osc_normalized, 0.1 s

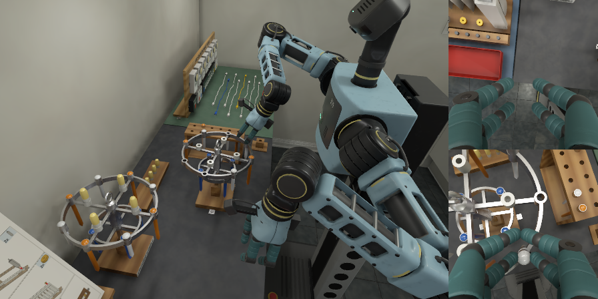R 367 -71 270, 40 -11 -91, -26 -97 0, 0, tips 19 -10 128, 19 4 127, -19 16 130, -19 -14 130. L 300 440 351, 20 1 -98, 10 -100 1, 23, tips 18 19 131, 19 -19 131, -19 -19 131, -19 20 131. Base. Camera 328 766 854, 10 -78 -61, -99 -17 4

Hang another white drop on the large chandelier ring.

[0.000, 0.000, 0.000, 0.000, 0.000, 0.000, 1.00, 0.000, 0.000, 0.000, 0.000, 0.000, 0.000, 0.000, 0.000, 0.000, 0.000, 0.000, 0.000, 0.000, 0.000, 0.000, 0.000, 0.000, 0.000, 0.59, 0.000, 0.000, 0.000, 0.000, 0.000, 0.000, 0.000, 0.000, 0.000, 0.000, 0.000, 0.000, 0.000, 0.000, 0.000]
